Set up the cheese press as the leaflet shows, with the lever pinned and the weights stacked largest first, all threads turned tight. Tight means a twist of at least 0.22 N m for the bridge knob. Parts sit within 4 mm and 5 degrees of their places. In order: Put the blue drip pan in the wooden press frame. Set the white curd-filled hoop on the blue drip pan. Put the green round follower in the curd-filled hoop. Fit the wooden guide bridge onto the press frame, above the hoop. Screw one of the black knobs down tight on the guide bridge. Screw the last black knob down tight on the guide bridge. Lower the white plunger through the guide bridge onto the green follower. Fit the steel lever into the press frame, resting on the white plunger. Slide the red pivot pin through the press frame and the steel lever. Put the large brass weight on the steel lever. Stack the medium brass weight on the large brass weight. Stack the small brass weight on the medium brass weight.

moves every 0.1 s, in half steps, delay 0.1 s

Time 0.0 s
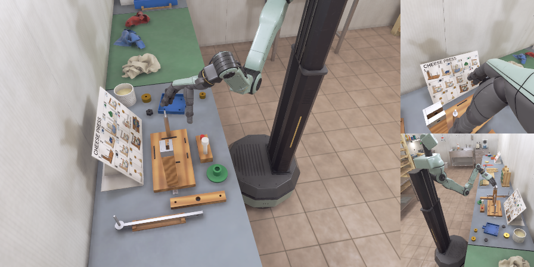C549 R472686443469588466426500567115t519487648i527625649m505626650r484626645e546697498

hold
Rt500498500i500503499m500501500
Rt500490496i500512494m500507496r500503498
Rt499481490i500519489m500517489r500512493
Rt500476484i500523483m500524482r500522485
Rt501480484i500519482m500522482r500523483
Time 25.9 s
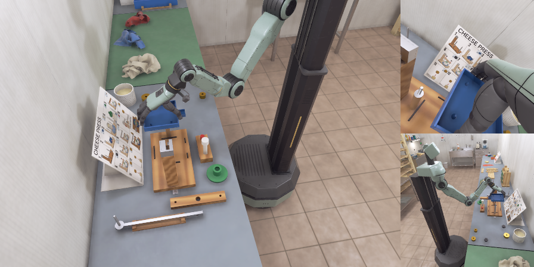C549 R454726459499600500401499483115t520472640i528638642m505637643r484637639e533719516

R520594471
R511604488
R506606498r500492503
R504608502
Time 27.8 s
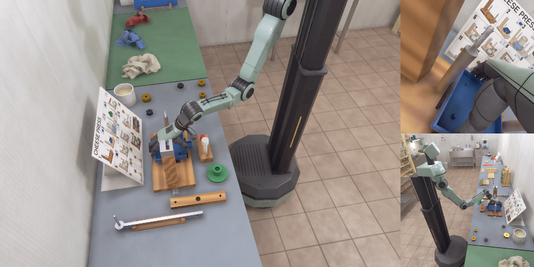C549 R456768457499600500401499483115t521472640i528637642m506637644r484636640e545729525

R500510500
R500510500
R501510502
R501510502
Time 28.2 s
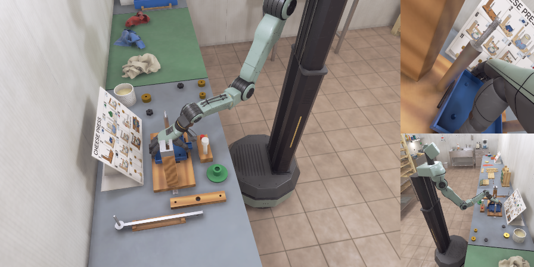C549 R456771457499600500401499483115t521472640i528637642m506637644r484636640e546730525

R500508500
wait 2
R500502500t497504502i500492503m500495501r500495502
Rt500501500i500499500m500499500r500499500
Rt499500500i500501500m500501500r500501500
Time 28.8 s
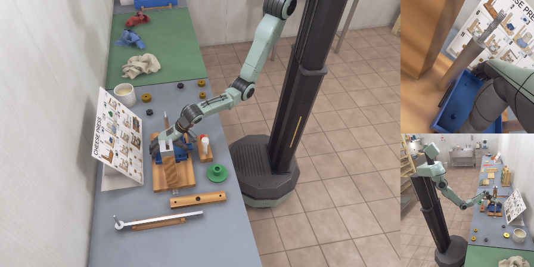C549 R456772457500600500401500483115t521471639i528640641m506638643r484638640e546730525

Rt500499499i500500499m500501499r500501499
Rt501499499i500499500
Rt500498499i500500499m500500499r500500499
Rt496495497i500504497m500504497r500504497
Rt495493494i500508493m500509492r500510492
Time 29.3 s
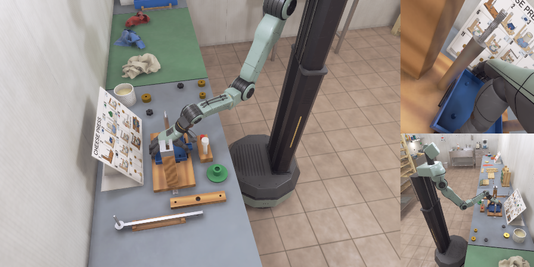C549 R456772457500600500401500483115t522469638i528640640m506639642r484639638e546730525

Rt497494492r500507493
Rt501498497r500506495
Rt502502502
Rt501501502i499500500r500501499
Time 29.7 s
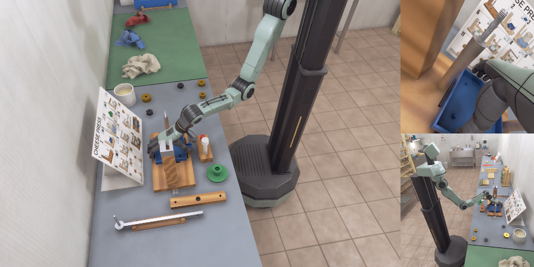C549 R456772457499600500401499483115t519462631i528648633m506648635r484648631e546730525

R500494503t501501501
R499480506
R499470508
R499468511
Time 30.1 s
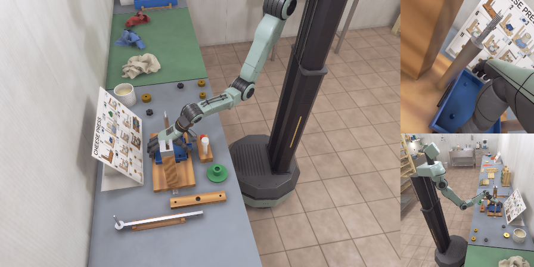C549 R456768458499600500401499483115t520464633i527648633m506648634r484648630e546730525

R498474510
R498486504
hold
R500500500
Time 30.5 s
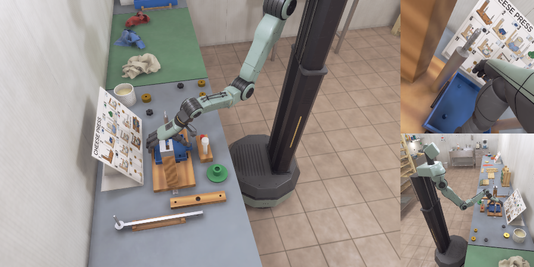C549 R455764459499600500401499483115t520464633i527648633m506648634r484648630e545730525

hold
R499494506502496499500t500503503i500497503m500497503r500497503
R497480515504492499500t500507504i500493505m500493505r500494505
R492462535507486499500t500510506i500491507m500490507r500491507
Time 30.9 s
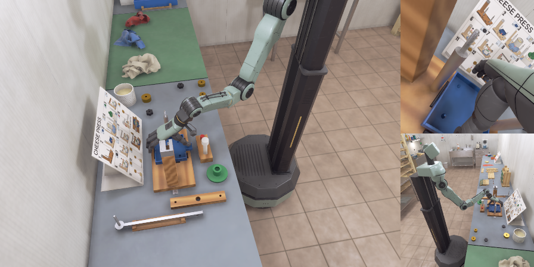C549 R455763460500600502402500480115t520467636i527644636m506645637r484645633e545730526

R488444558510480502500t500510506i500490508m500490508r500490508
R483438578513476503500i500490507m500491507r500493505
R479444589513476503500i500495503m500496503r500495503
R476456594513476503500t500503501i500496502m500497502r500496502
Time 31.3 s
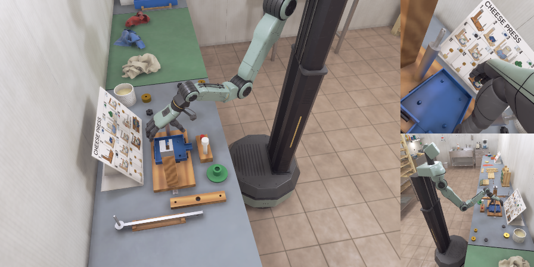C549 R451750476496599510407500464115t520477642i527633645m506633646r484635640e542731532

R471470598512476506500t500503501i500499500m500499500
R467480599512478508500t500499498i500496502m500497501
R464488599512478511500t500495497i501500500m500499500
R460496600511480514500t500502501
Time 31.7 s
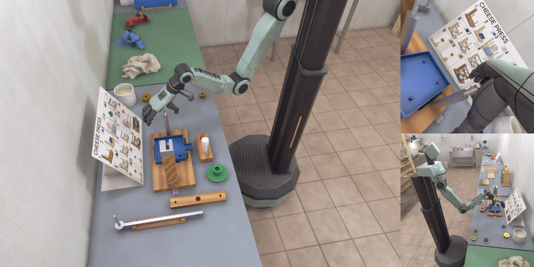C549 R444745498487598517415498448115t520477641i527630646m506631647r484632642e541732541

R453502597510482515500t500506503i500499500m500499500
R449506595510484515500t500513505i499494502m500496501
R445510591510486515500t500516504i499491503m500495501
R442512588509486518500t500496499i500504499m500502500
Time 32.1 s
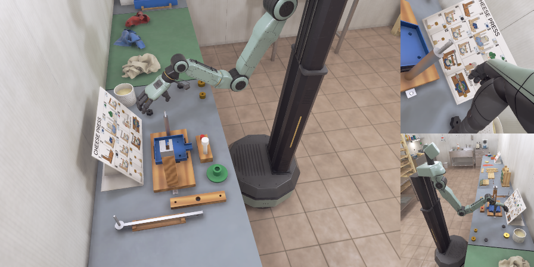C549 R432746520474594521423493437115t520490646i527625647m506628647r484632642e540734549

R437512584508488519500t500491498i500506498
R433512582507490518500
R429508581508492517500i500501500
R425508576507496515500
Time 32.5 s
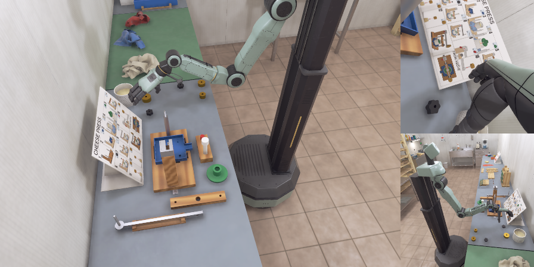C549 R414748540459588524430487430115t519481644i527632646m506632647r484632642e537732556

R420506573503498510500
R417504569502498506500
R415500566
R423502554
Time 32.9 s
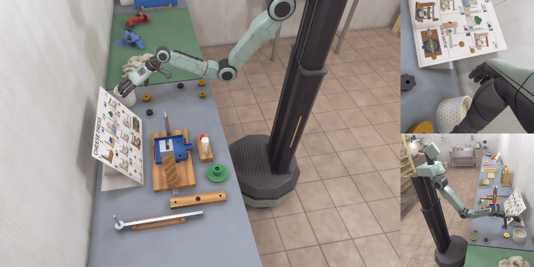C549 R396749555455586525432485428115t519481644i527631646m506632647r484632642e524725562

R444510535
R468512518
R489506506
R499500498
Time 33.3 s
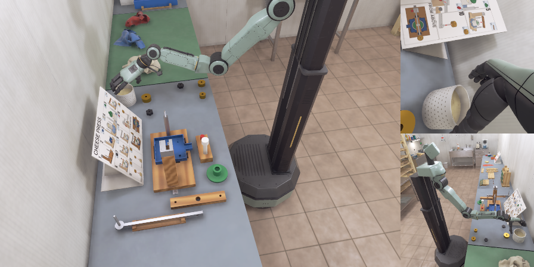C549 R390751559455586525432485429115t519481644i527631646m506632647r484632642e517720565

hold
hold
hold
R491520502
R482540507499500498500
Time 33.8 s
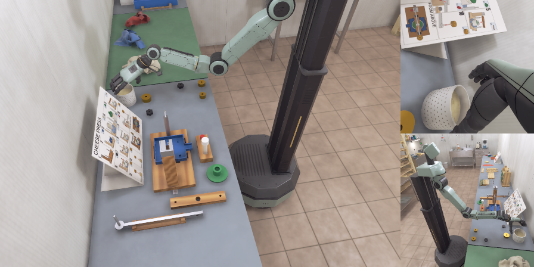C549 R389753559455586525432485429115t519481644i527631646m506632647r484632642e517720565

R478556510
R476560512
R482548509
R491526508
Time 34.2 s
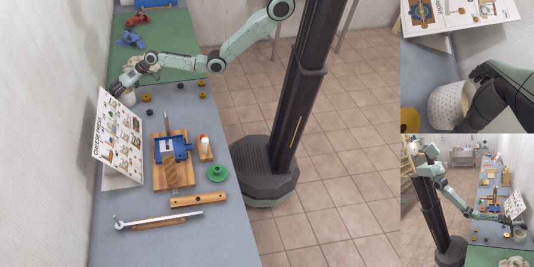C549 R385764561456587524431485429115t519481644i527631646m506632647r484632642e513716566

R497510503
hold
hold
hold
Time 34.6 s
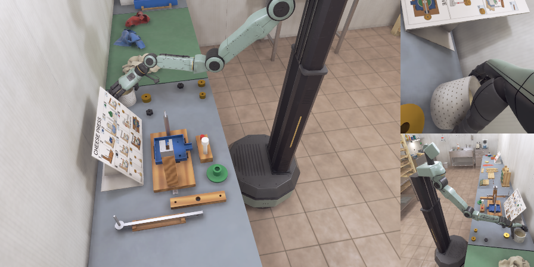C549 R384766562456586524432485429115t519481644i527631646m506632647r484632642e512716566

Rt500504502i500495503m500496502r500497502
Rt500505503i500494503m500495503r500496503
Rt500505503i500493503m500495503r500495503
Rt500505502i500499500m500495501r500495502
Rt500506502m500494500r500494501
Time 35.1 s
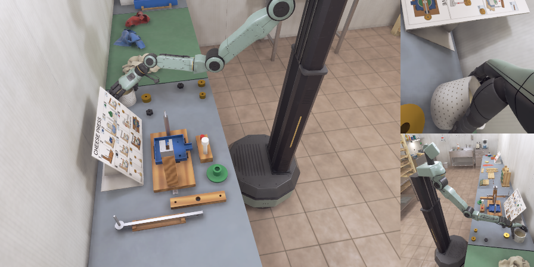C549 R384766562456586524432485429115t519485647i527626649m506626650r484627645e512716566

Rt500501500i500501500r500495500
Rt500499500i500501500m499495500r499496500
Rm499494501r499496500
Rm500494500r500495500
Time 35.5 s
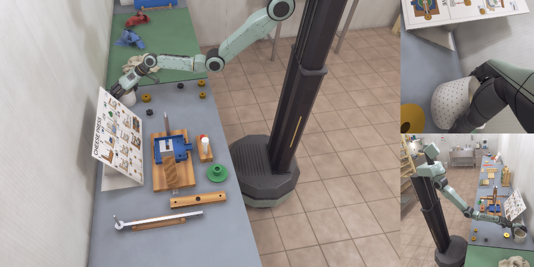C549 R384766562456586524432485429115t519486647i527628648m505618650r484619646e512716566

Rm501500500r500497500
Rt500511503i500493502m500498500
Rt500522505i500487504m500495501
Rt500529505i500485504m500491500
Rt501526504m500490500
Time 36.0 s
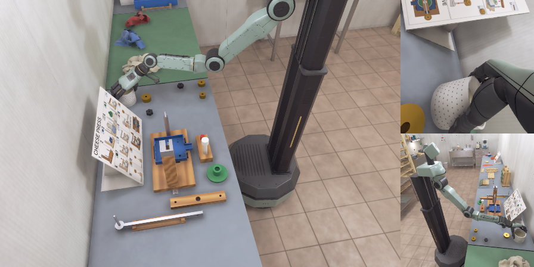C549 R384766562456586524432485429111t519491649i528624649m505618650r484617646e512716566

R500494500i499485504r500499500
R500480500t501523503
R498466501
R497456500
R502460499t498525504i499487503m500493500
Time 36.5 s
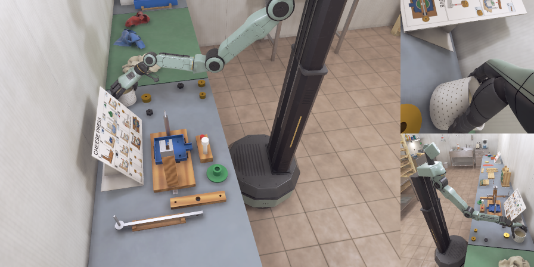C549 R384762562456587524432485429110t521491648i527623650m505616650r484617645e512716566

hold
hold
hold
R500494500
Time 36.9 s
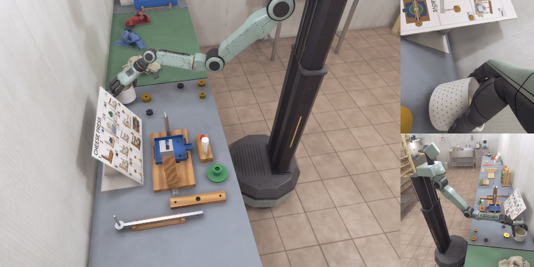C549 R384759562456587524432485429111t521489648i527622650m505615650r484617645e512716566

Rt498527504i499489503
hold
R503492500
hold
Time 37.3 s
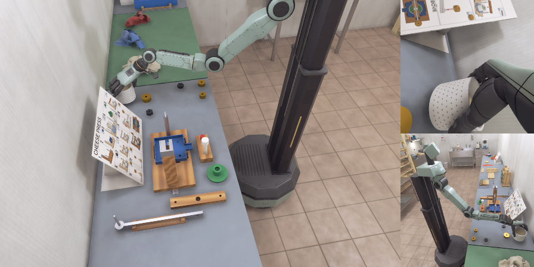C549 R384759562456586524432485429110t520490648i527622650m505616650r484617645e512716566

hold
hold
R520486496503500503500
R538474493502498506500
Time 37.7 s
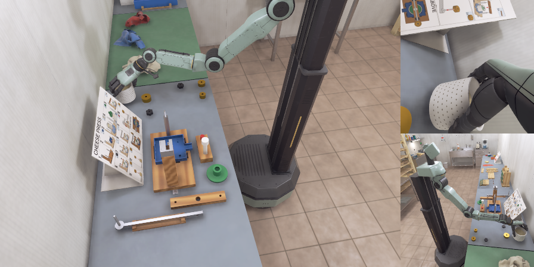C549 R385757562455586525432485429109t520490648i527622650m505616650r484617645e514717566

R555464489502498509500
R567456487502498509500
R577454481502498509500
R581450476503498507500
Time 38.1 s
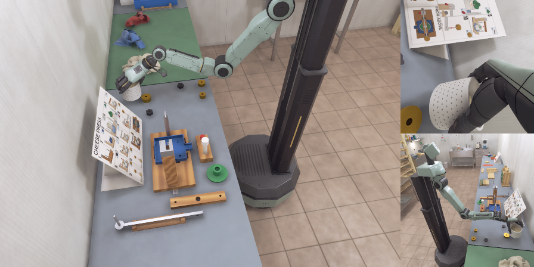C549 R399749559449582525434481427109t520490648i527622650m506616650r484617645e528728564

R585450472503496507500
R589450467502496509500
R592452464502498509500
R591452460503500507500
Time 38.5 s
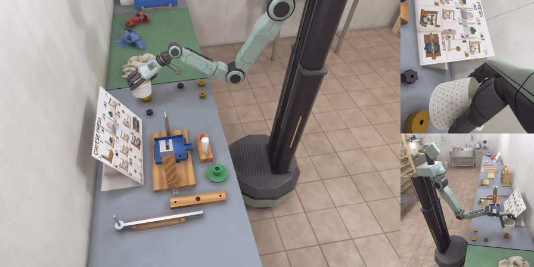C549 R417739552443578525437478426109t520490648i527622650m506616650r484617645e544736561

R589454457502498506500
R586458451502498506500
R585462447i500490502
R584464442503500503500
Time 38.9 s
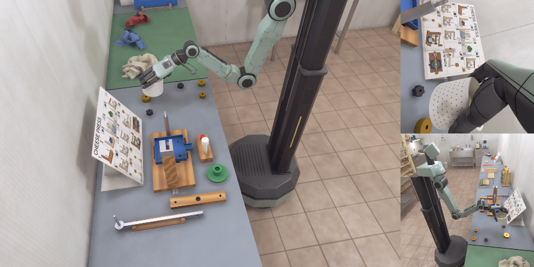C549 R436730542439575526439476425110t520490648i527623650m506616650r484617645e557740558

R583468438501500504500
R581472432
R577478427
R572484424
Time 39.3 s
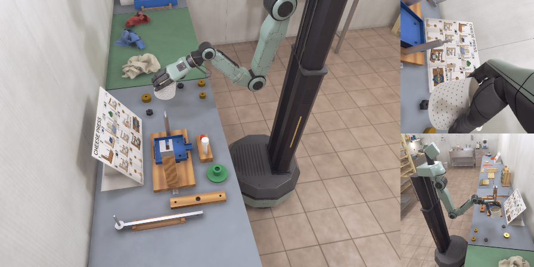C549 R456724526438574526439475425110t520490648i528622650m506616650r484617645e568742556

R568492419502500499500
R565500414
R558506409500502497500
R551516407499502496500
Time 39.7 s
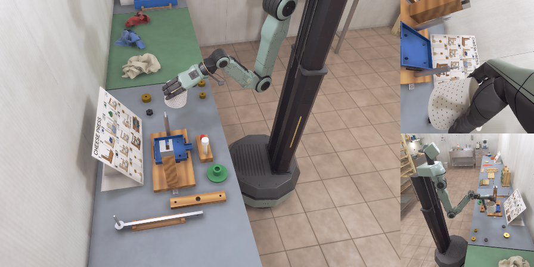C549 R468724509439574528438477425110t520490648i528622650m506616650r484617645e573742555

R543524406498502494500
R534532408497502493500
R528538411498502491500
R524546411498502491500
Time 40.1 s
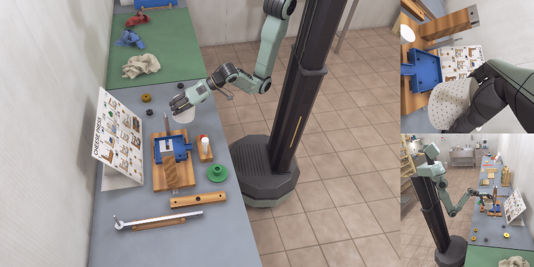C549 R477733487444578529434480427110t520490648i528622650m506616650r484617645e572742549

R516552412497502490500
R507558417497504490500
R491556425497504490500t499526504i499491502
R467550440497504490500
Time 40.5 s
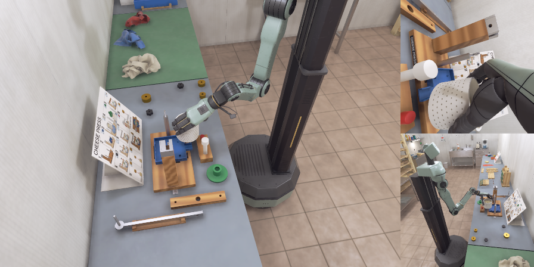C549 R478745471451582529431483430108t520491649i528619651m506616650r484617645e568740541

R442536457497502493500i499495501m499492500
R417518474
R412504486
R430498493
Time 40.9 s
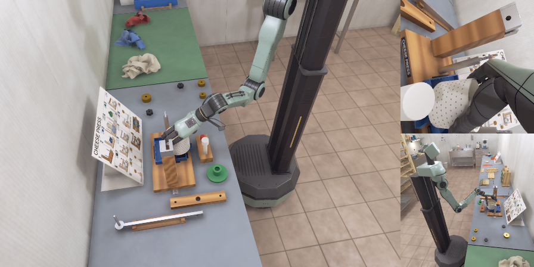C549 R462751463454584529429485431108t520491649i528620651m505616650r484617645e558736532

R456496497
R482494499
hold
hold
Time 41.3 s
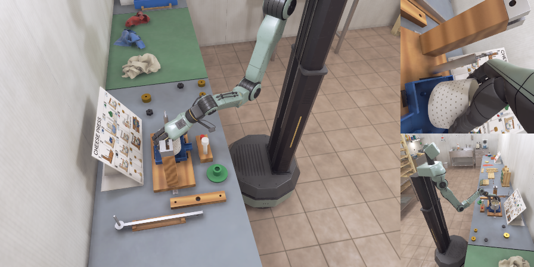C549 R456751463454584529429485431108t520491649i528620651m505616650r484617645e555735531

hold
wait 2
R501496502
hold
hold
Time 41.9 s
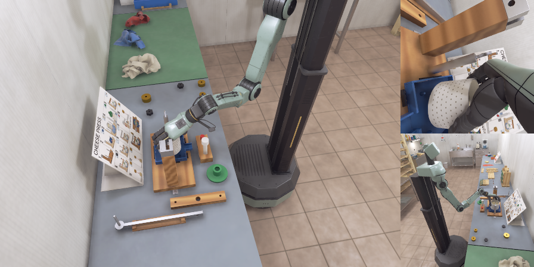C549 R456751463454584528430485431108t520491649i528620651m505616650r484617645e555735531

hold
R502498499
R502498499503500500500
hold
R502496499504500502500
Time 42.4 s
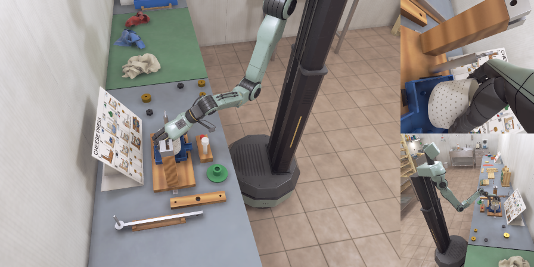C549 R456752463454584529430485431108t520491649i528620651m505616650r484617645e555735531

R502498499506500501500
R503498497506500501500
Rt498526503i499495501m501492500
R503498500504500502500
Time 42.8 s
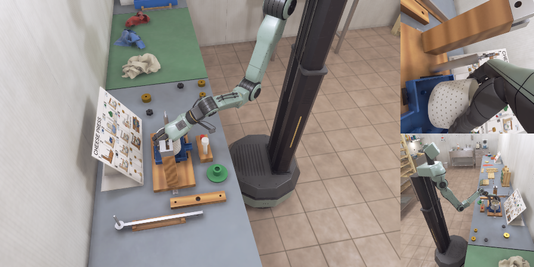C549 R456752462453582532430487430108t520491649i528620651m505616650r484617645e555735530

R503498500504500502500
R502498499504500502500
R502500499504500502500
R502504499503500500500
